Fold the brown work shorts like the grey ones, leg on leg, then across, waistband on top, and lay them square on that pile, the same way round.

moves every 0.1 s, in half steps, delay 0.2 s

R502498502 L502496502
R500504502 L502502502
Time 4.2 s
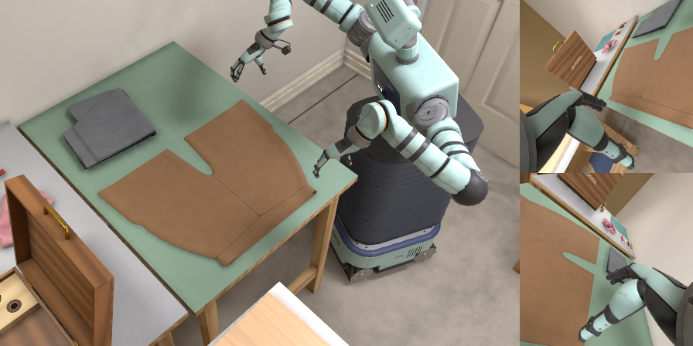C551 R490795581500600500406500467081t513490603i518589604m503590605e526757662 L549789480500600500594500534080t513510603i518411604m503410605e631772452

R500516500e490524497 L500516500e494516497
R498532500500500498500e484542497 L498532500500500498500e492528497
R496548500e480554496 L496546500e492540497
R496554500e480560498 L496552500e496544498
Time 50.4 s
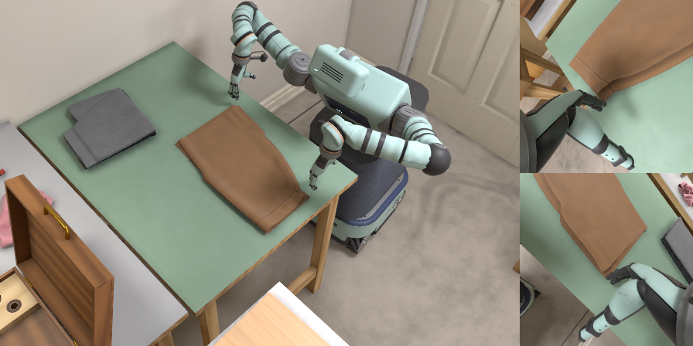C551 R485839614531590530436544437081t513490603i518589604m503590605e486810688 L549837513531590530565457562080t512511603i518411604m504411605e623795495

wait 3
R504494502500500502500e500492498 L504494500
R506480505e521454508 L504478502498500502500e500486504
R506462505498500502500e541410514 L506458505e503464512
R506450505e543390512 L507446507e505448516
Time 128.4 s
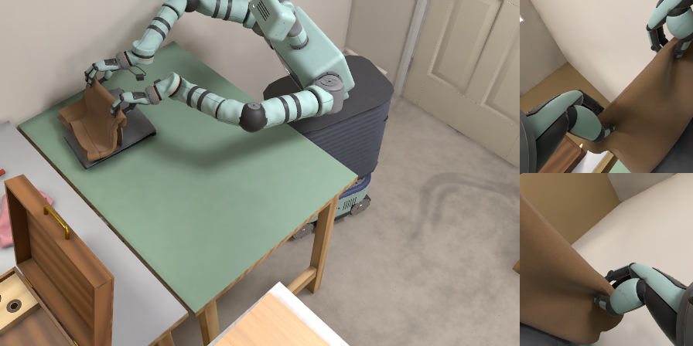C551 R357817594439575474431434471003t518533603i525548604m505549605e435788677 L385816557439575475569566528002t511464602i515450605m504449606e495800540

hold
R506494503 L506494501
hold
hold
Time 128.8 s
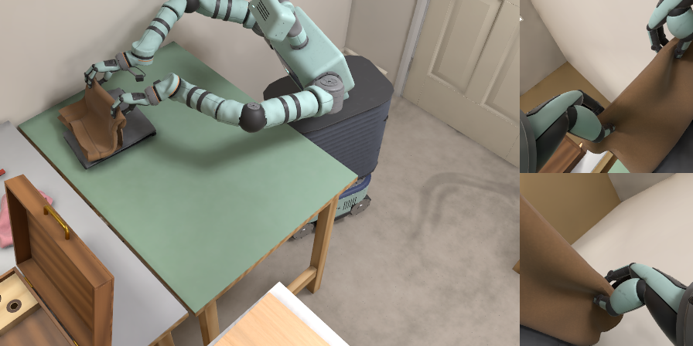C551 R356818593439575475431434471003t518533603i525548604m505549605e434788677 L384817557439575475570566529002t511464602i515450605m504449606e495800540

hold
hold
hold
R506498503 L506498503
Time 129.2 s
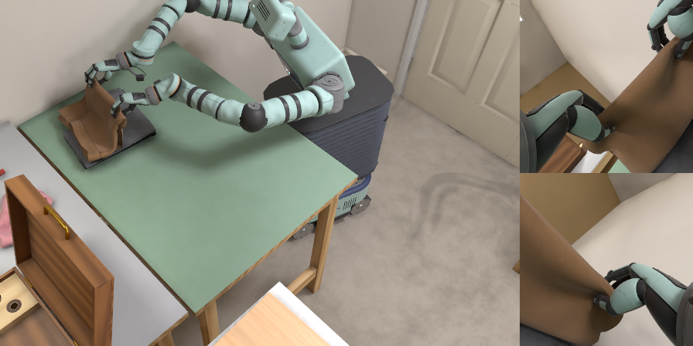C551 R356818593439575475431434471003t518533603i525548604m505549605e434788677 L384818557439575475570566529002t511464602i515450605m504449606e495800540

R508502505500500498500 L508502505500500498500
R510504505 L509504507
R511506507502500498500 L511506507502500498500
R513508509502500496500 L513508507502500498500
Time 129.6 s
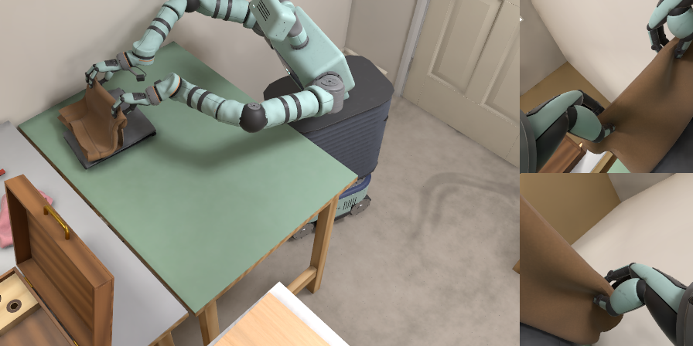C551 R357819594440576475430435471003t518533603i525548604m505549605e434788678 L385818557440576475570565529002t511464602i515450605m504449606e495801539

R513508509502500496500 L513510509500500496500
R513510509502500496500 L515512509500500496500
R515512509502500496500 L515514511502500496500
R515514509502500496500 L515514511502500496500
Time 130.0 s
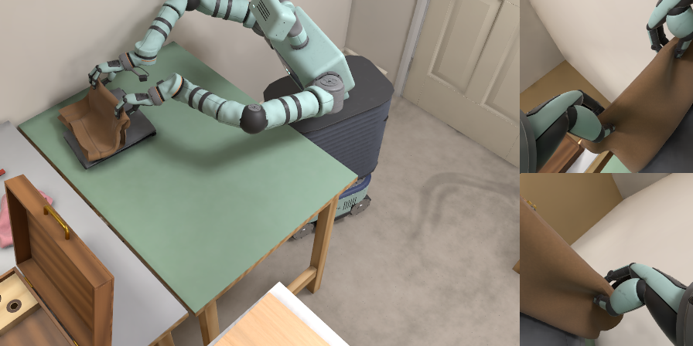C551 R359821595441577476429437470003t518533603i525548604m505549605e434788680 L387821559441577476572563529002t511464602i515450605m504449606e495801538

R515514511502500496500m499489495 L517514512502500496500
R517516512503500494500 L517516512502500496500
R517516512 L517516512503500494500
R517516512502500496500t499527486 L517518512503500494500
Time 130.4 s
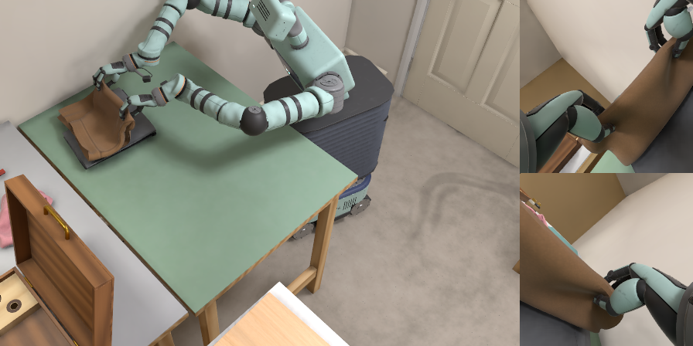C551 R362825598444580477427439469003t518533603i525548604m504548605e434788682 L390825562444579477573561530002t511464602i515450605m504449606e496803537

R517518512503500494500 L517518514502500496500
R515516511503500494500 L515516513502500496500
R515516511m501489495 L515516511502500496500e498502502
R515516509500500496500 L515516509500500496500
